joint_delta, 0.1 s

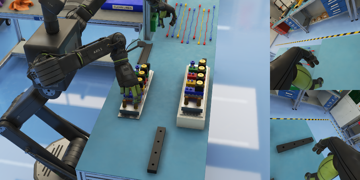R joints 139 45 -119 112 89 -100 109, 449 -271 207, 0 0 -100, 59 -81 0, 60, tips 15 9 124, 24 84 125, 6 84 125, -10 40 66, -21 39 59. L joints 136 54 -120 102 79 -88 80, 508 340 207, 0 3 -100, -78 -62 -2, 36, tips 15 -21 124, 24 -72 125, 7 -72 125, -10 -40 66, -22 -40 59. Torso joints 338. Base. Camera 722 -1368 1122, -18 77 -62, 98 21 -3

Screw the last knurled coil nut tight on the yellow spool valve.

done
